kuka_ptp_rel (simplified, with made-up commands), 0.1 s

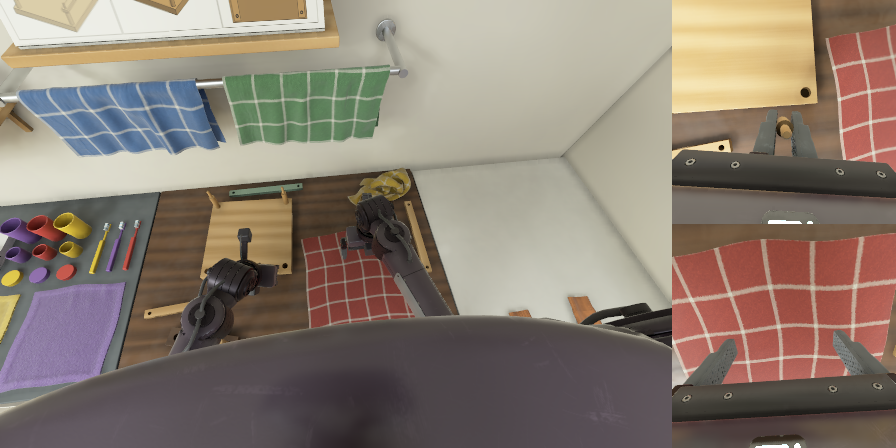R joints -4 1 -14 95 -1 -92 15, 422 -135 843, 0 0 -100, 0 -100 0, 110. L joints -23 15 -17 117 -5 -65 16, 391 142 876, 41 -9 -91, -21 -98 0, 15. Torso joints 863. Base. Head -8 60. Camera 119 -9 1557, 49 -7 -87, -14 -99 0

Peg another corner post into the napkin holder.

R: PTP_REL {A1 -0.03, A2 0.02, A3 -0.02, A4 0.05, A5 0.01, A6 -0.01, A7 0.02}
L: PTP_REL {A1 3.05, A2 -0.36, A3 -2.49, A4 -2.34, A5 1.67, A6 -0.50, A7 0.22}
L: GRIP(0.0)
